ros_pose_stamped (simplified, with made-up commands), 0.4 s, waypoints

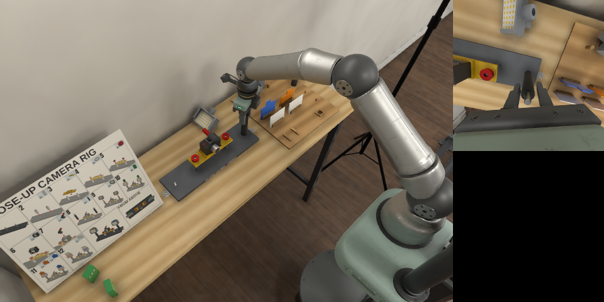R 645 71 110, 0 0 -100, 32 -95 0, 33. Base. Camera 85 679 1060, 42 -39 -82, -67 -74 1
pose: {position: {x: 0.6448, y: 0.0709, z: 0.1099}, orientation: {x: -0.986, y: -0.164, z: 0.001, w: 0.001}}
gripper: {position: 0.0330}
base: {forward: 0.0000, left: 0.0000, turn_left: 0.000}

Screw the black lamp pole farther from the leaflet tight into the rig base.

pose: {position: {x: 0.6443, y: 0.0714, z: 0.1099}, orientation: {x: -0.813, y: -0.582, z: 0.002, w: 0.000}}
base: {forward: 0.0000, left: -0.0001, turn_left: 0.000}
